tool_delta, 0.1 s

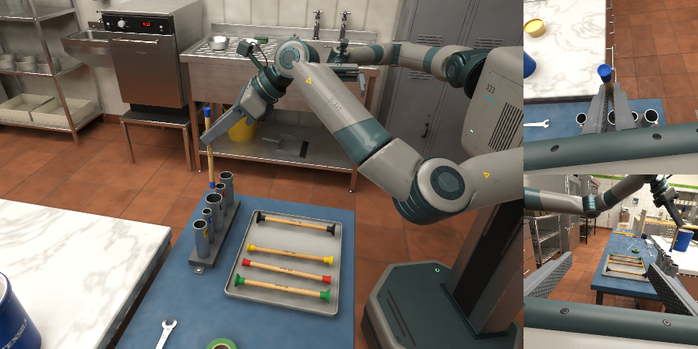R 251 422 1067, -14 10 -99, -99 3 14, 128. L -118 382 695, -72 68 9, 13 0 99, 10. Camera 1534, 0 57 82, 100 0 0

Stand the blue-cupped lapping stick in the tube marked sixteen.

R500500500500500500500 L496453510500500500490
